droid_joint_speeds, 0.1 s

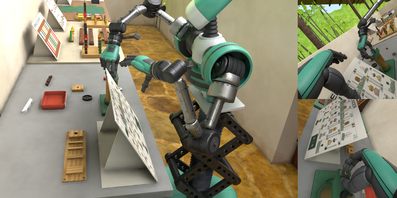R joints 134 45 -121 110 121 -42 -14, 472 -55 1014, -2 1 -100, 42 91 0, 25, tips 15 26 124, 23 65 125, 6 66 124, -10 42 56, -22 41 51. L joints 29 27 25 129 92 -94 -20, 410 205 1118, 31 -52 -80, -41 69 -60, 96, tips 15 12 123, 21 -106 124, 4 -106 125, -13 -107 122, -28 -104 102. Torso joints 230. Base. Camera 578 1174 1536, -20 -86 -46, -98 19 7

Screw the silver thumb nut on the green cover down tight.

[0.94, -0.56, -0.88, 0.43, -0.97, 0.53, 2.61, 0.91, 0.008, 0.098, -0.046, -0.006, -0.050, -0.020, -0.002, -0.045, -0.020, 0.000, 0.000, 0.000, 0.000, 0.000, 0.000, 0.00, 0.00, 0.01, 0.00, 0.01, 0.00, 0.01, 0.00, 0.000, 0.000, 0.000, 0.000, 0.000, 0.000, 0.000, 0.000, 0.000, 0.000, 0.000, 0.000, 0.000, 0.000, 0.000, -0.001, 0.000, 0.000, 0.00]
